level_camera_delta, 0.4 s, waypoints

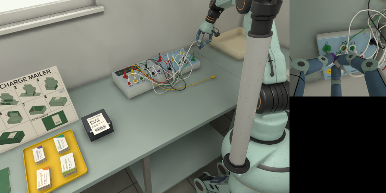R 303 598 1157, -29 96 1, -96 -29 6, 11, tips 0 -17 146, 11 2 144, -12 2 144. Base. Camera 785, -4 65 76, 100 6 0

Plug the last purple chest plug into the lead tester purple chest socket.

R460527592502502545489t500500500i485499493m515499493 B500500500
